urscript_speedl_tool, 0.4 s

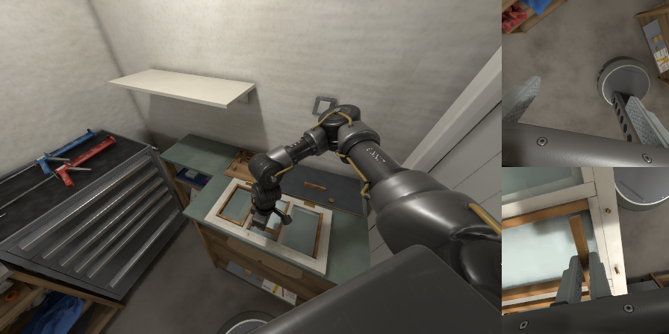R 46 609 320, 0 100 0, -41 0 -91, 11. L -592 323 37, 0 100 0, 93 0 36, 110. Base. Head -21 43. Camera 681, 0 68 73, 100 0 0

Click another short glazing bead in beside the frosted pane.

speedl(in_tool([-0.001, 0.016, 0.025, 0.09, -0.11, 0.00]), a=5) # right
rq_move(255) # right
speedl(in_tool([0.000, 0.000, 0.000, 0.00, 0.00, 0.00]), a=5) # left
rq_move(0) # left
set_base([0.000, 0.000, 0.000])
set_head([0.00, 0.00])
